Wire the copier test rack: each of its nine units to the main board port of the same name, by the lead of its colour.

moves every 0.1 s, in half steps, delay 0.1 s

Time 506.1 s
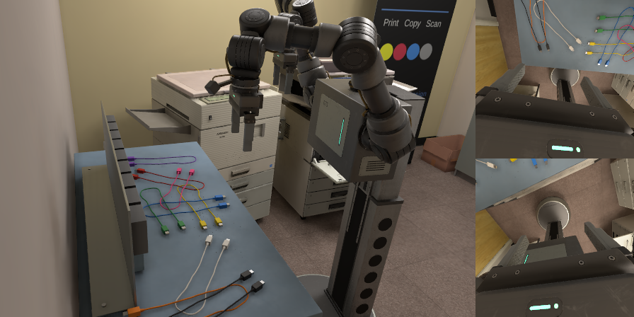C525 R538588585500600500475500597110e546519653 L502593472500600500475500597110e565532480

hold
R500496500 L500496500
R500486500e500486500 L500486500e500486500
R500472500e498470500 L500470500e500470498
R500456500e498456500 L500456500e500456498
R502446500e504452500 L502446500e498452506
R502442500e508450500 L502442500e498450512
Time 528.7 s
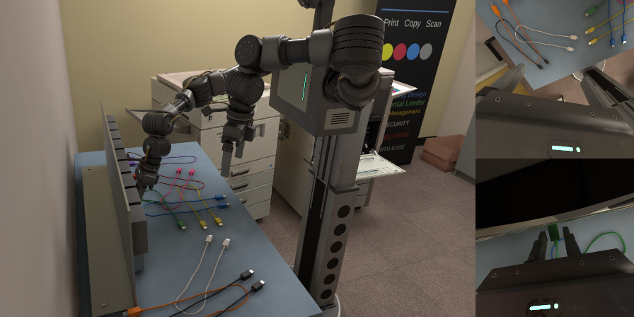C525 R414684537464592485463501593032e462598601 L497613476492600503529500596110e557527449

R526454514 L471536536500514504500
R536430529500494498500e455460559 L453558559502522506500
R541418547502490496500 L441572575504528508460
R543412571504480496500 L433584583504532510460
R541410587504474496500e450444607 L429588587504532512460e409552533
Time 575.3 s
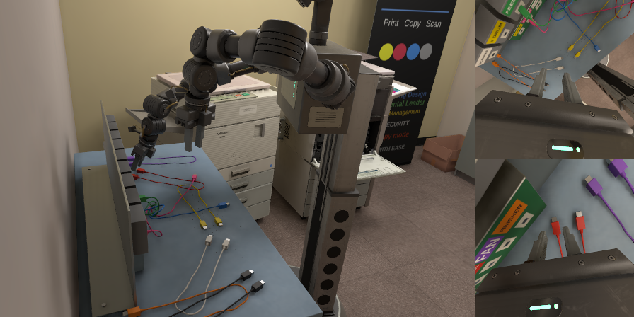C525 R399684604460591511525500597032e465594637 L469613501493600505562500579032e519532457

R519500548498504498500
R521500554500506498500e493508574
R517500548e497512562
R515502538500504498500
R508500520
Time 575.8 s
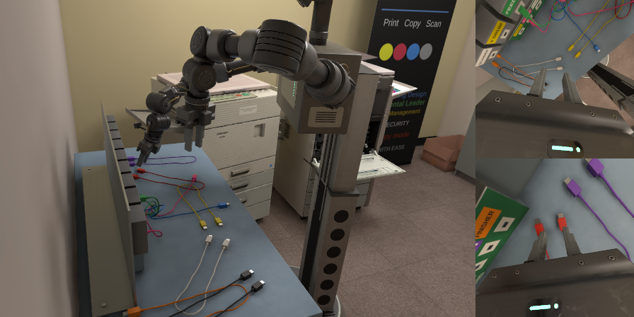C525 R403685615462592511529500596032e463596653 L469613501493600505562500579032e519532457

hold
hold
hold
hold
R492516504500498502500
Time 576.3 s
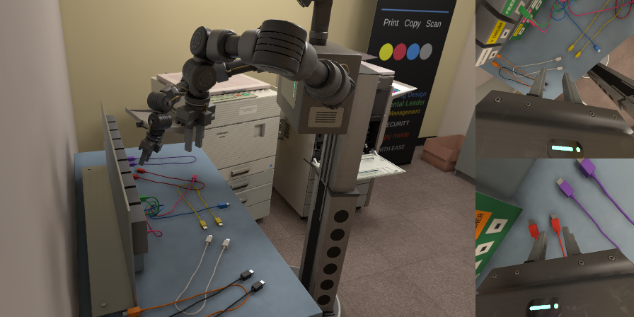C525 R404684617463592511529500596032e463596654 L469613501493600505562500579032e519532457

R484532508500494502500
R482544508500494502500
R486546506500494502500
R492542504
R498532504
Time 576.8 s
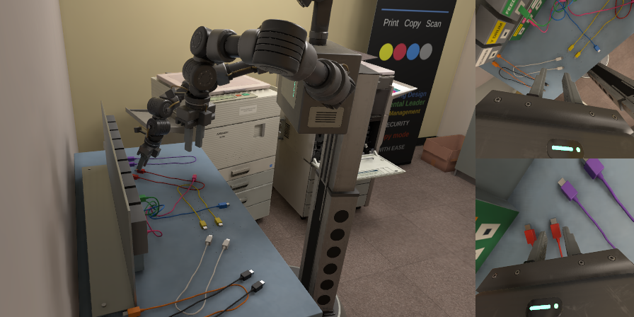C525 R401693618461592510525500597032e465601651 L469613501493600505562500579032e519532457

R500518500
hold
hold
hold
R500500502500500500468
hold
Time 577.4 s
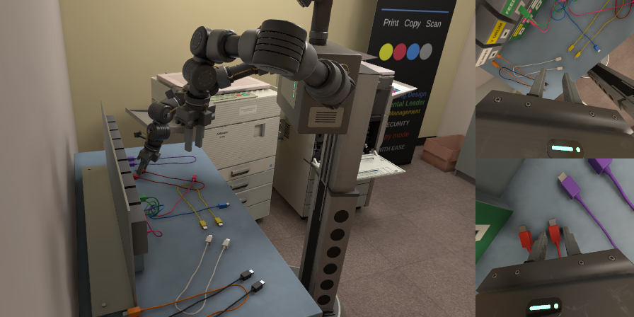C525 R400696618461591510525501597032e466603650 L469613501493600505562500579032e519532457

hold
hold
hold
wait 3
R504474500
R508448498
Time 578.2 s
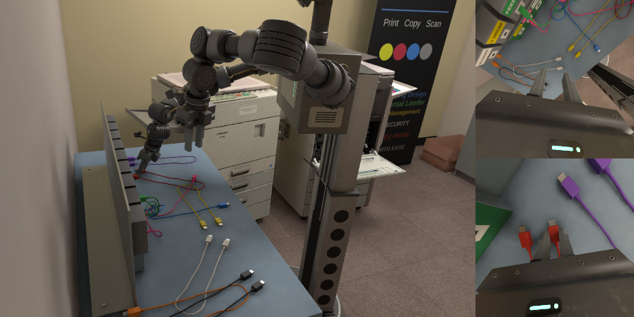C525 R400696618461591510525501597017e465602651 L469613501493600505562500579032e519532457

R514418498500494500500
R526406500500486498500e481438556
R544398503500468496500e483428580
R564400507500452492500
R580406509500438490500
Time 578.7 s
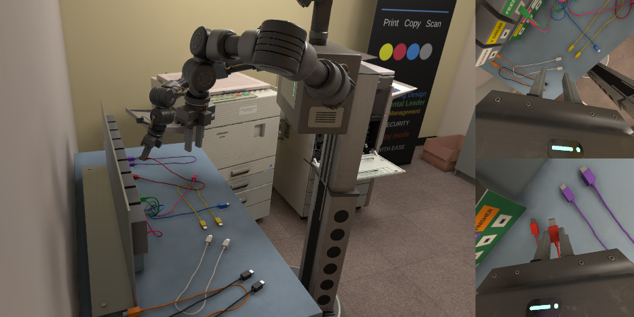C525 R407675618460592504511500599017e461588669 L469613501493600506562500579032e519533457

R588414511502434488500
R596416510502434488500
R600414508504440488500e511432566
R596416508504448488500e509418548
R588424509506458490500e511418534
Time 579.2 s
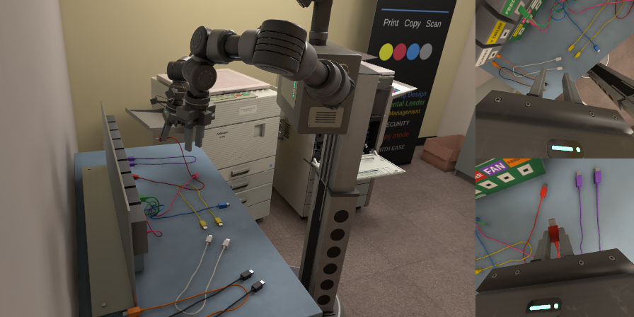C525 R430653620471595487459500591017e464571687 L469613501493600505562500579032e519533457

R570442507506468492500e508430518
R552460505504478494500e506446506
R526478502502488494500e504460504
R510494502e502482502
Re500498500
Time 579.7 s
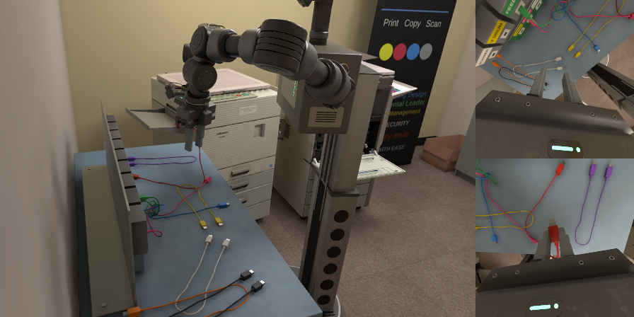C525 R443642622479596485441500581017e465560690 L469613501493600505562500579032e519533457

hold
hold
hold
hold
B500500505
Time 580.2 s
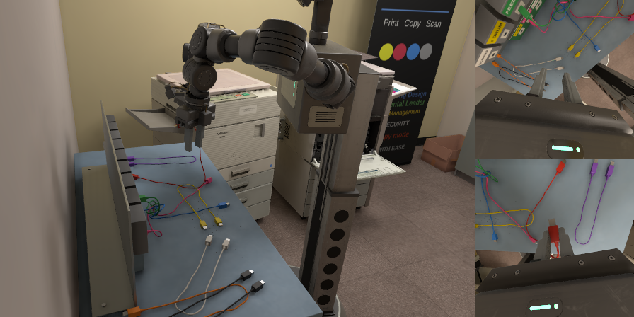C525 R443642622479597485441500581017e465560690 L469613501493600505562500579032e519532457

B500500518
R500500498 L500500498 B500500537
L502500494500498500500 B500500553
R502498492 L504500492 B500500564
B500500564
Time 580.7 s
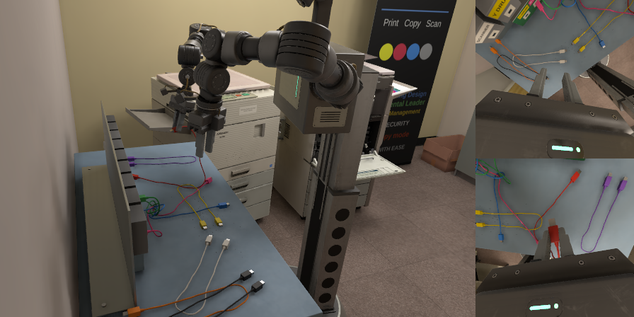C525 R440642603482597482431500572017e454560674 L483613487493600504550500587032e538532451

L504500498 B500500558
B500500541
L498498508 B500500523
R498502508
R498502508 L494498506
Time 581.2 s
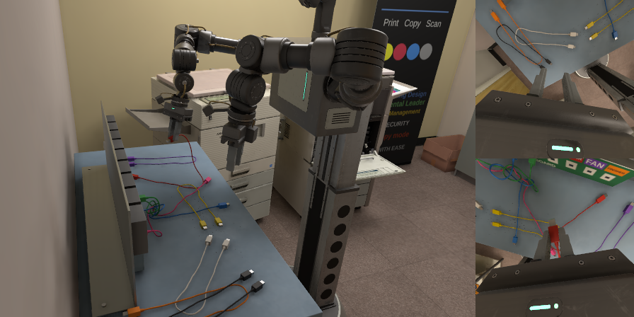C525 R441642585484597480422500563017e444560657 L498613475492600503538500592032e557532446

hold
L500500500
hold
hold
hold
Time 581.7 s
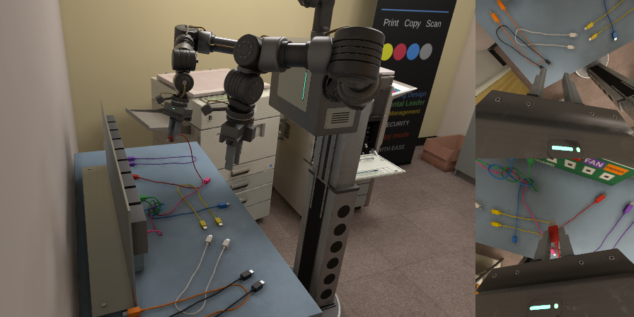C525 R441642585484597480422500563017e445560657 L497613476492600503538500592032e556532446

hold
R490520496498506502500
R478542488496510504500
R466570479494518506500
R456588471492522506500
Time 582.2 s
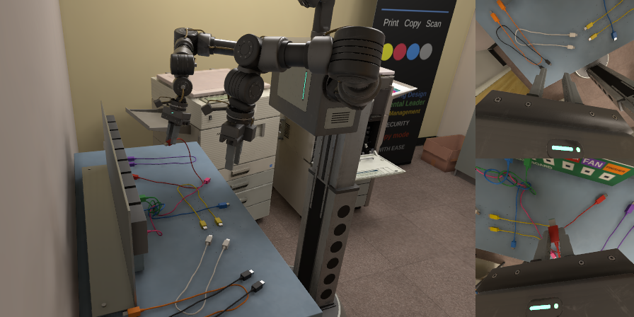C525 R437650583481596479427500568017e444566656 L497613476492600503538500592032e556532446

R449602467492526508500
R445604469490526510500e503576468
R441602467492528512500e505570460
R437594467492530510500
R435580465496532508500
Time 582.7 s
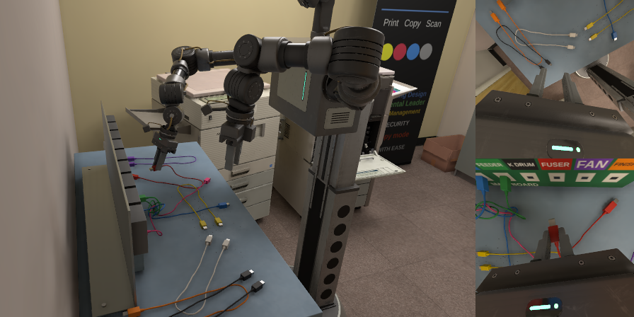C525 R424673576470593479442500582017e444581648 L497613476492600503538500592032e556532446

R433564467496532506500
R444542471498528504500
R456528481498522502500
R476510488
R490502496500504500500
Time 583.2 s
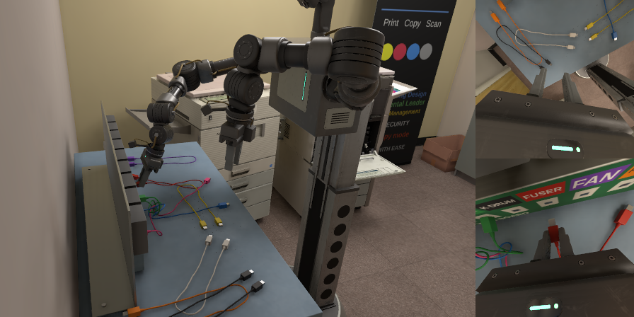C525 R410686569463592485462500593017e448593634 L497613476492600503538500592032e556532446

hold
hold
hold
hold
R484498492
